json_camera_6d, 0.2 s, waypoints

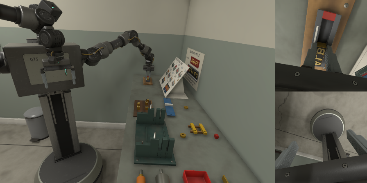R -377 -39 701, -4 91 41, -85 18 -50, 110. L 108 -152 1485, -4 91 41, 100 5 0, 20. Base. Camera 517, 4 -91 -41
{"right": {"position": [-0.377, -0.039, 0.701], "rotation": [0.527, 0.365, -0.768, -0.849, 0.182, -0.496], "gripper": 0.110}, "left": {"position": [0.108, -0.152, 1.485], "rotation": [0.023, -0.406, 0.914, 0.999, 0.048, -0.004], "gripper": 0.020}, "base": [0.000, 0.000, 0.000]}

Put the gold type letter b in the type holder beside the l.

{"right": {"position": [-0.377, -0.039, 0.700], "rotation": [0.527, 0.365, -0.768, -0.849, 0.183, -0.496], "gripper": 0.110}, "left": {"position": [0.107, -0.149, 1.484], "rotation": [0.023, -0.407, 0.913, 0.999, 0.047, -0.004], "gripper": 0.000}, "base": [0.000, 0.000, 0.000]}
